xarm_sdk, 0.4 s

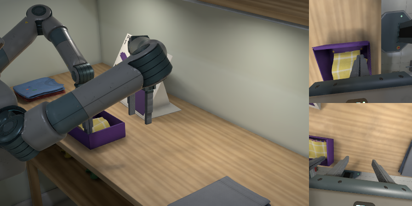R 543 -162 977, -5 0 -100, 0 -100 0, 90. L 459 81 833, 0 0 -100, -100 -6 0, 2. Base. Camera -372 -1507 1754, 54 74 -41, 80 -60 -3
right.set_servo_cartesian([543.1, -162.1, 977.4, 179.8, 3.1, 0.1])
right.set_gripper_position(597)
left.set_servo_cartesian([458.7, 81.3, 832.6, 180.0, 0.1, -86.7])
left.set_gripper_position(13)
base.move(0.0, 0.0, 0.0)

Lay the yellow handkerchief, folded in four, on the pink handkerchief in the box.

right.set_servo_cartesian([543.1, -162.0, 977.4, 179.7, 3.1, 0.1])
left.set_servo_cartesian([454.9, 92.5, 837.9, 179.9, 0.1, -90.2])
left.set_gripper_position(19)
base.move(0.0, 0.1, 0.0)
